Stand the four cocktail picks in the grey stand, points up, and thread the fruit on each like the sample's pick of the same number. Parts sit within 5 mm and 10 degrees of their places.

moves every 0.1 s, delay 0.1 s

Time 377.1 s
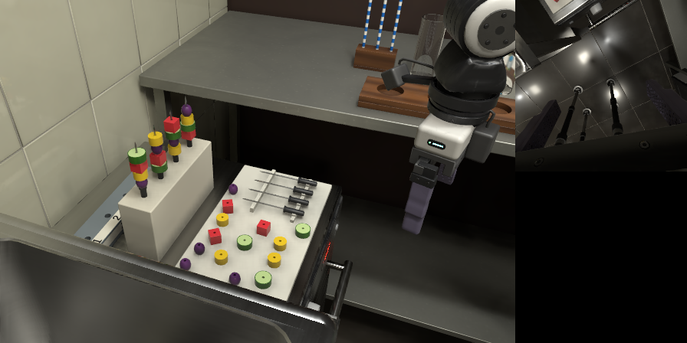C536 R557592362499600500560500580110e642559350

hold
R500498500
R500493500e500493500
R500487500e500486500
R500481500e500481500
R500476500e499479500
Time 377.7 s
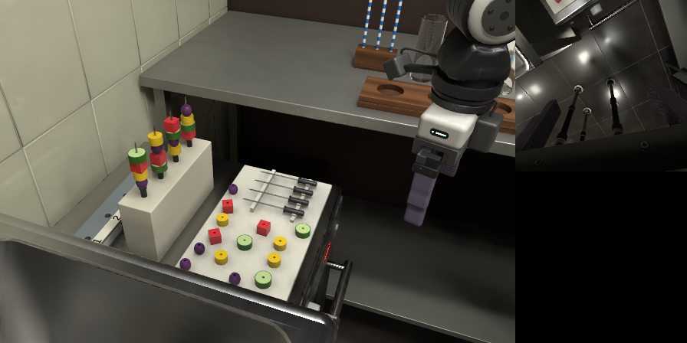C536 R557587362499600500560500580110e642556350

R500474500e499478500
R500478500e500479500
R500480500e500479500
R500480500e500479500
R500480500e500479500
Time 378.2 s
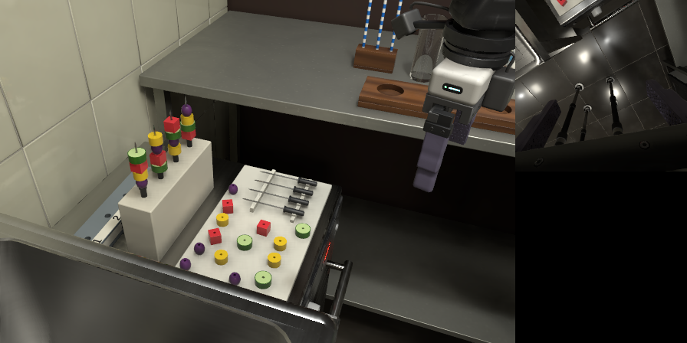C536 R557575362499600500560500580110e642545350

R500479500e500479500
R500479500e500479500
R500479500e500479500
R500479500e500479500
R500480500e500480500
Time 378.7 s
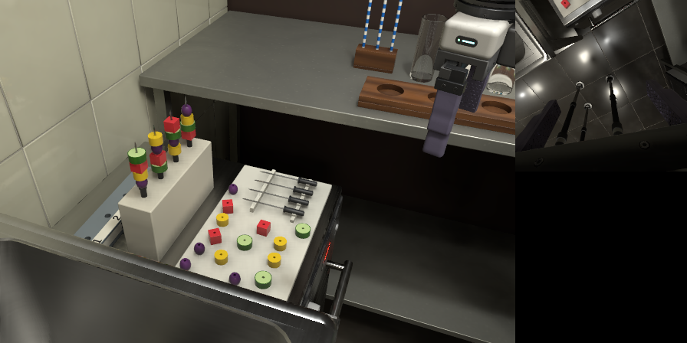C536 R557563362499600500560500580110e642533350

R500481500e500481500
R500483500e500482500
R500487500e501483500
R500493500e501489500
hold
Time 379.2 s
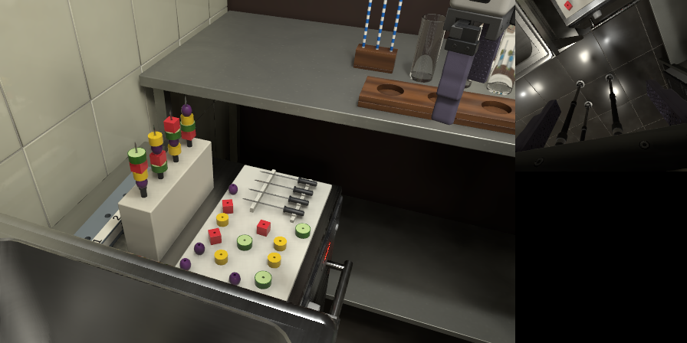C536 R557554362499600500560500580110e642523350

hold
hold
hold
hold
B502498499
B508494498
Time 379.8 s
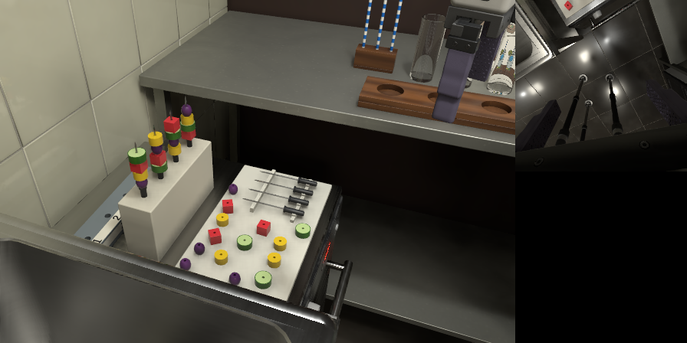C536 R557554362499600500560500580110e642522350

B516488495
B525481493
B532475490
B538470489
B543466487
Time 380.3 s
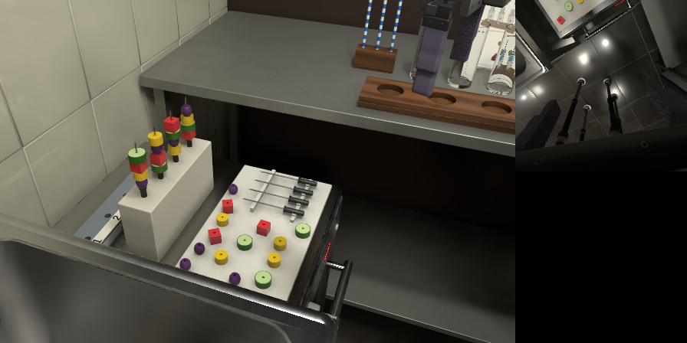C536 R556554379499600500562500579110e641522362

B547462486
B550460485
B552458484
B553458484
B552459484
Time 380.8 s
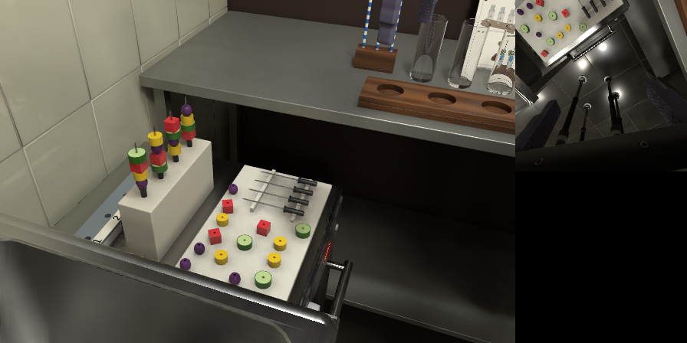C536 R555554417499600500566500575110e639522394

B549461485
B546463486
B542466487
B537471489
B530476491
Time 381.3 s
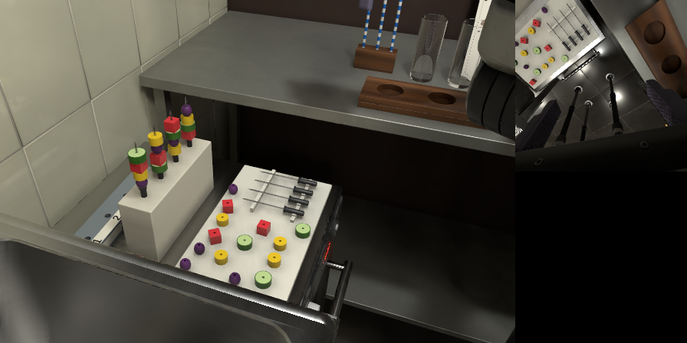C536 R556554453499600500570501571110e639522427

R500499498 B523482493
B515488495
B507494497
hold
hold
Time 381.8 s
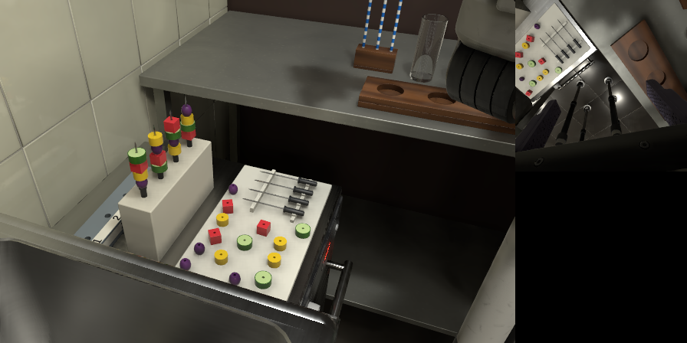C536 R557554466499600500571501570110e640522440

hold
hold
hold
B504497500
B512493500
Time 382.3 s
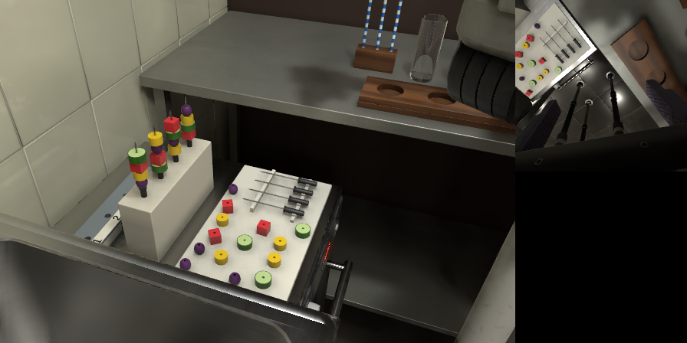C536 R557554465499600500571500570110e640522440

B518489500
B515491500
hold
hold
hold
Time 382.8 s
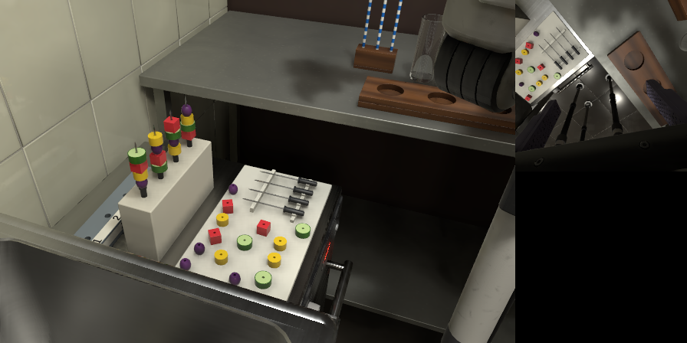C536 R556554472499600500571501570110e639522447

hold
hold
hold
hold
R498499499497498496460
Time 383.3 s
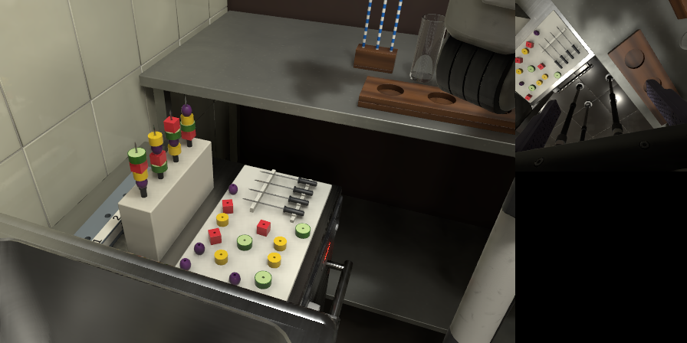C536 R556554472499600500571500570110e639522447

R495498498494496493460
R487497494492494490460e471497525
R480497490491493487500e460497532
R471501487490493486460
R466507485491493486460
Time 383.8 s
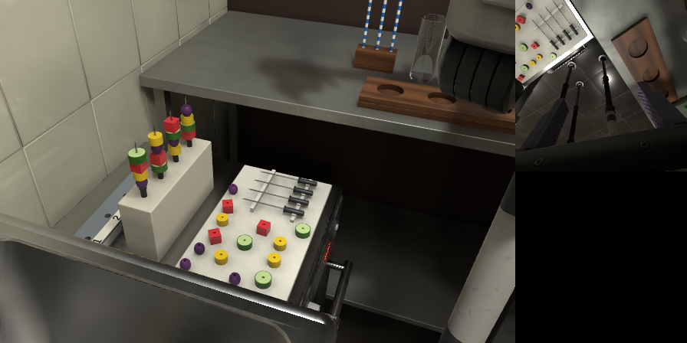C536 R551553469514598489565499576088e627520456

R470522487492493486460e452493521
R477538490493493488460e460499517
R485547494494494490460e468510517
R491550496495495491460e474517517
R493551497495496492461
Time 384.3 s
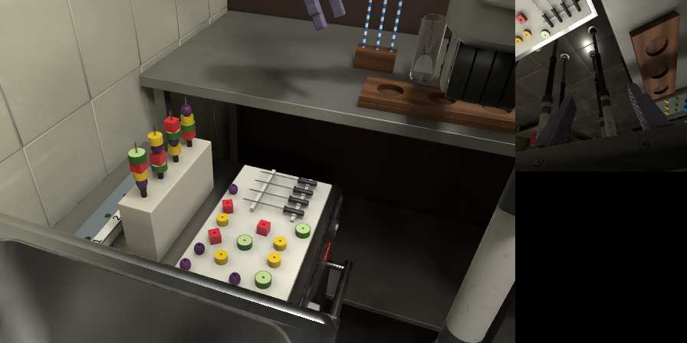C536 R536571463541588478554496584060e603518468

R494552497495496492500
R494552497496495492500e474525514
R494551497496495492500e470516510
R494550498496495492500e466509507
R494550498497495492500e465515507
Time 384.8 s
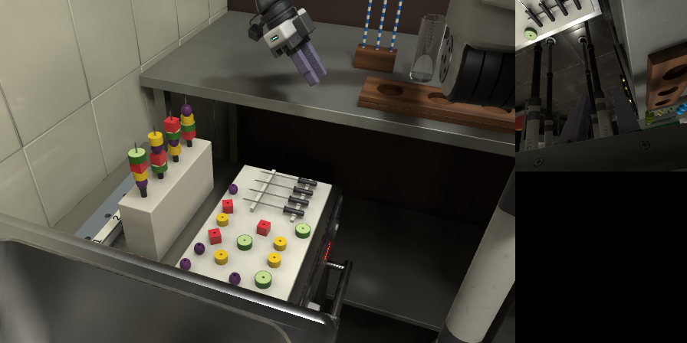C536 R533599462557578474546496589028e589530476

R494551498497496492500e463520506
R494551498497496492500e462521504
R494550498497496493500e464527503
R495550498498496494500e468535502
R496549499499497495500e477537501
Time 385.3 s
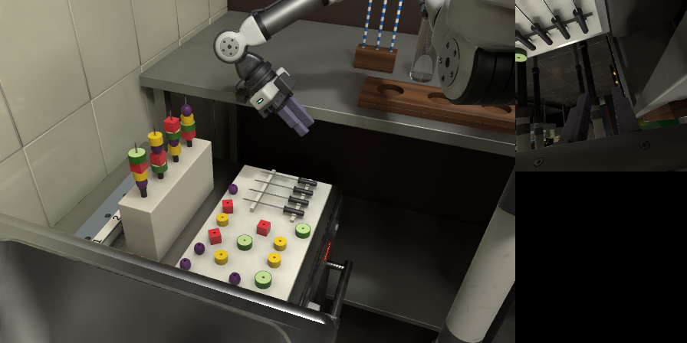C536 R529627460570566474538496592028e568542479

R498546499499498497500e481533499
R499538500
R499529500
R500516500
hold
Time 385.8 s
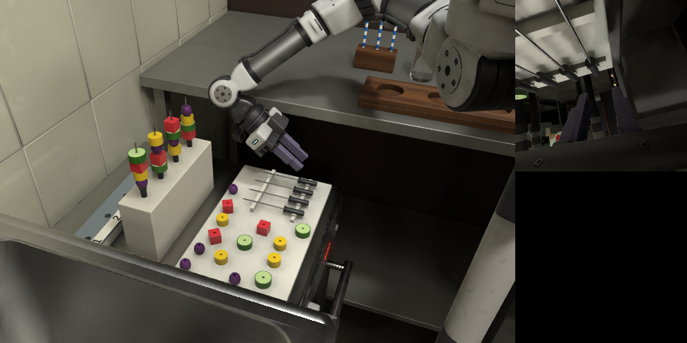C536 R528648460574563475535496593028e559558479

R500501500
hold
R500502500
R500511499
R500522498
R500523499
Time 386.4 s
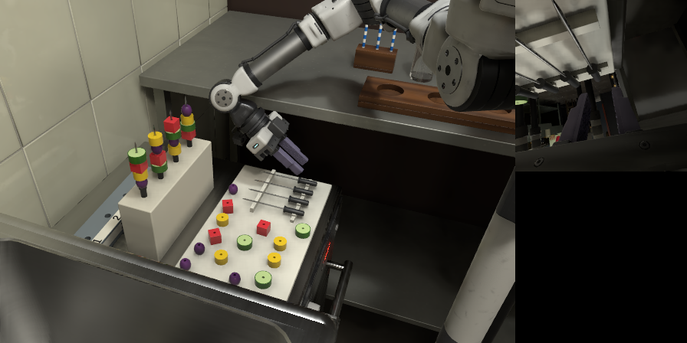C536 R529650460574563475535496593028e559561479

R500518500
R500511500500499501500
R500506499
hold
R500501500
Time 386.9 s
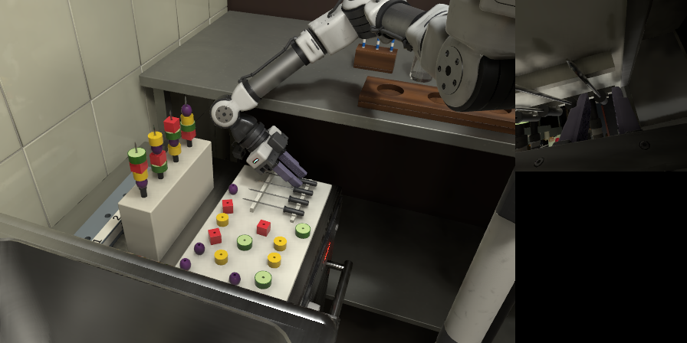C536 R529659459573563476535496594028e557567479

R500500500500500500472
hold
R500500500
hold
hold
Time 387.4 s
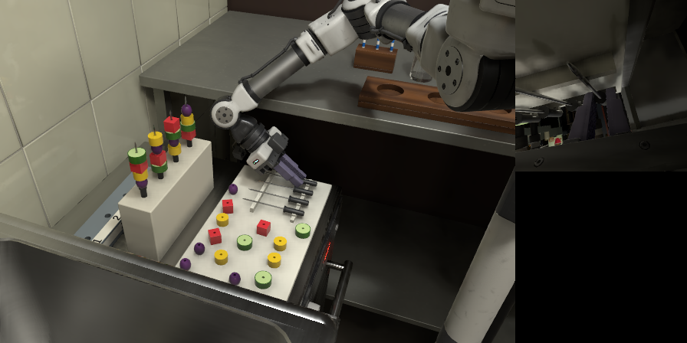C536 R529659459573563476535496594013e557567479

hold
R500498500
R498485500e501487501
R496471498501498502500e503475502
R488460494502494505500
R479456490502491508500
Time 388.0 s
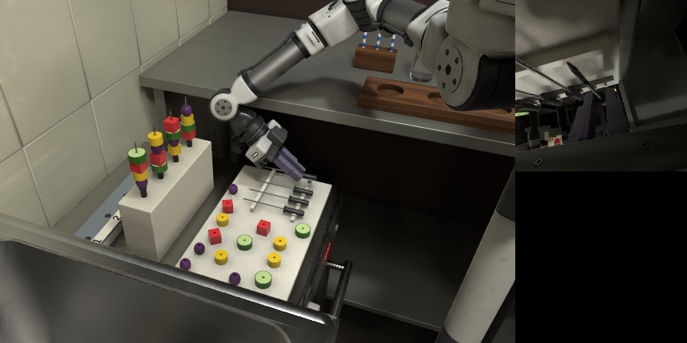C536 R528652459573565477534496594013e558561479

R474454488502489510500e496464497
R474454488502488511500e495463495
R474454488502488511500
R473454487502488511500
R473454487501488511500e497470492
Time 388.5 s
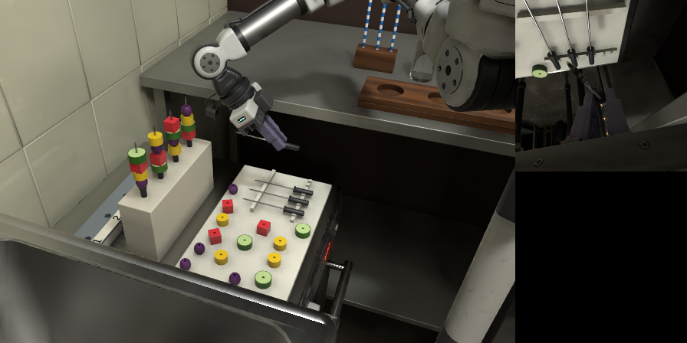C536 R515628453562578495514496599013e557543477

R473454487500488511500e499471492
R472455487499488511500e497474491
R471456487499487511500e497476491
R468460485498487512500
R464465483497486513500
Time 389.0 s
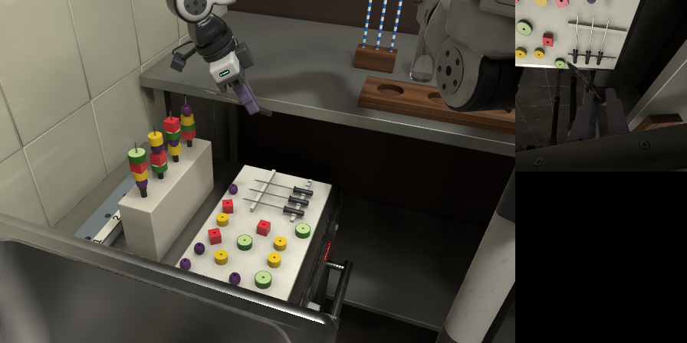C536 R499602446543590508492496600013e555527473

R460473482497486513500
R457481480497486513500e482497493
R455490479496486512500e479502493
R453495478495486512500e477507494
R452499477494486512500e476512495
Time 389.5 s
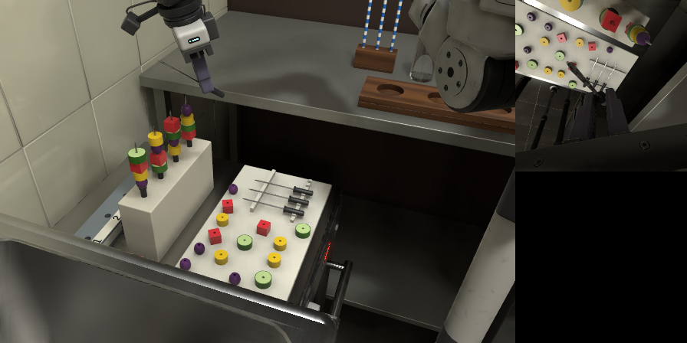C536 R477589436518598511467496594013e547525469

R451500476493486512500e475514494
R450501476493486512500e475516493
R451502477492486512500e476518493
R454506478492485511500e479520494
R459510480491485511500e481522495
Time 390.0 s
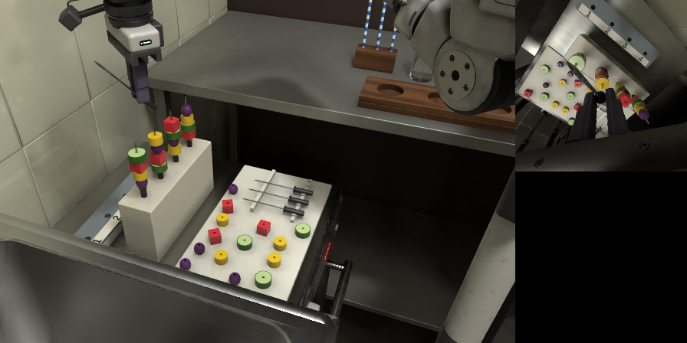C536 R450589424496600500444498583013e533533465

R464516482491486510500
R469522485490486510500
R474529488489486509500
R479534490489486508500
R484539492489486507500e498541502
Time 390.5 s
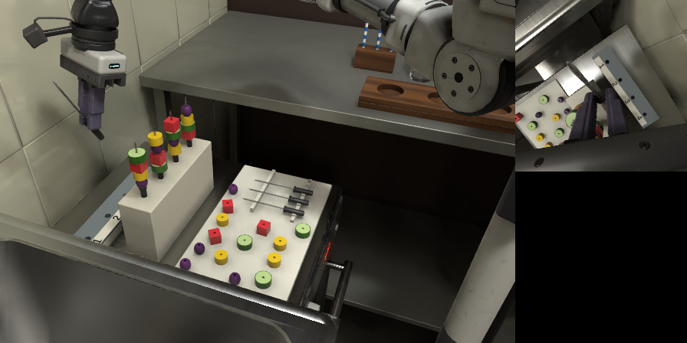C536 R432598415480596479424498564013e525548464

R487542493489486507500e499541500
R489544494488486506500e501543498
R489544494488486506500e498546493
R489544494488486505500e495543488
R491543494488486504500e493539484
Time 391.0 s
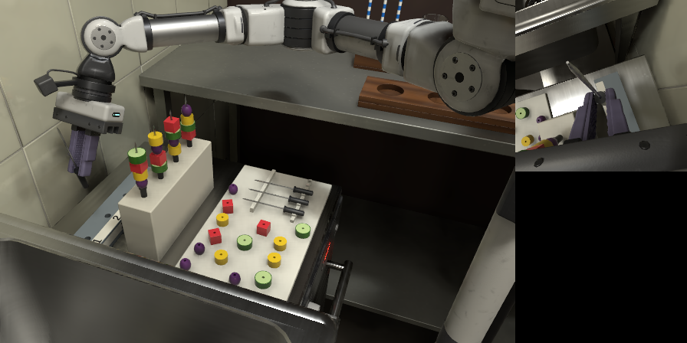C536 R424620411478586454409499542013e524571463

R493538496491490503500e492531484
R496530498495494502500e495520488
R498517499
hold
hold
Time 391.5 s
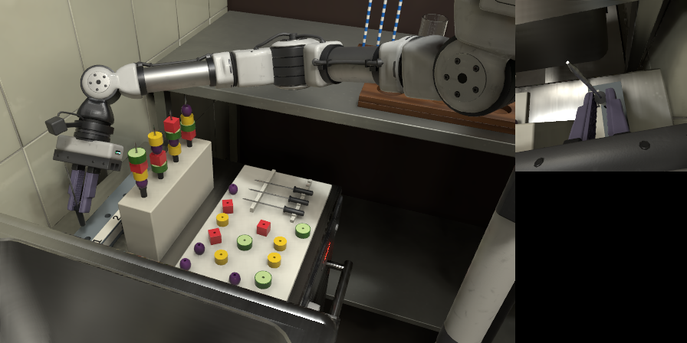C536 R421638409483577439404500527013e520586456

hold
Re499493502
Re497481505
Re496472506
Re494469504
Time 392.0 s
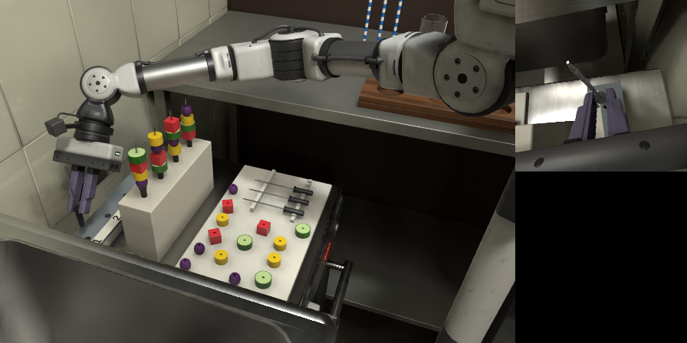C536 R421638409483578439404500527013e520582457

Re492469501
R501500501e493471500
Re493470498
Re493472496
R500500500e490474493
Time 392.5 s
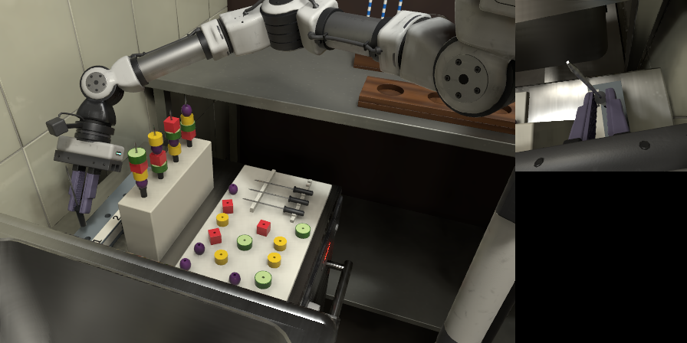C536 R421638409483578439404499527013e516565457

hold
hold
R500500500
hold
hold
R500510500499500500500
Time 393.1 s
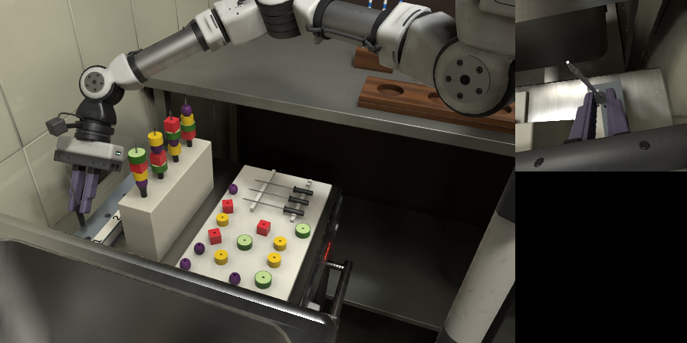C536 R421638409483578439404499527013e514559456

R500520500
R500520500
R500515500
R500511500e502514500
R500511500e502516500
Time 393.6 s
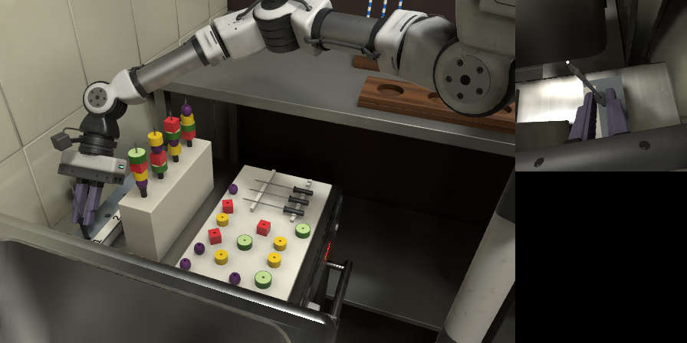C536 R421647409483577439404500527013e513565455

R500513500e501517499
R500513500e503517499
R500509500
R500506500500500500515
hold
